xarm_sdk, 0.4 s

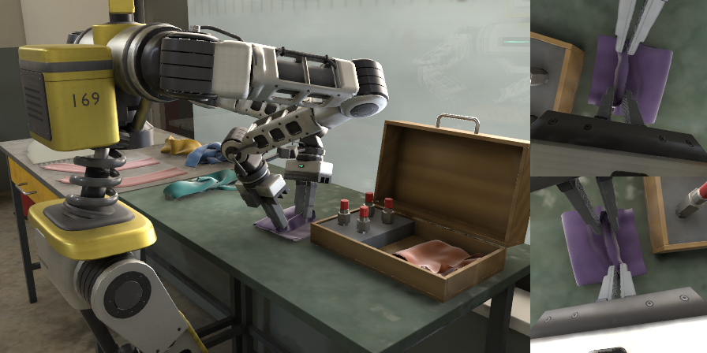R 335 -83 793, 44 -10 -89, 7 -99 15, 8. L 416 -72 793, -29 -16 -94, -7 99 -14, 18. Base. Camera -343 -896 1207, 59 76 -28, 78 -62 -1
right.set_servo_cartesian([334.6, -83.2, 793.0, 170.7, -25.5, 8.3])
right.set_gripper_position(61)
left.set_servo_cartesian([416.0, -72.1, 792.7, -171.3, -17.3, -178.6])
left.set_gripper_position(139)
base.move(0.0, 0.0, 0.0)

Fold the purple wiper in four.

right.set_servo_cartesian([336.0, -94.1, 793.6, 170.7, -25.5, 8.3])
right.set_gripper_position(137)
left.set_servo_cartesian([416.9, -83.2, 792.8, -171.3, -17.3, -178.6])
base.move(-0.1, 0.0, 0.0)
